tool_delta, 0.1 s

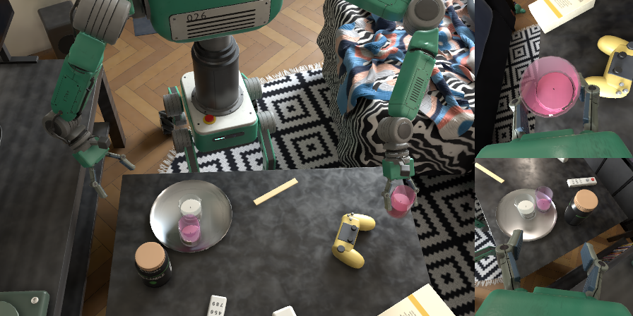R -327 1117 709, 57 71 -40, -58 0 -82, 94. L 467 1220 696, 13 70 -70, -98 -1 -19, 63. Base. Camera 1316, 0 82 58, 100 0 0

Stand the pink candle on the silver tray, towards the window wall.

R500500500 L505543474498500502490 B500500500
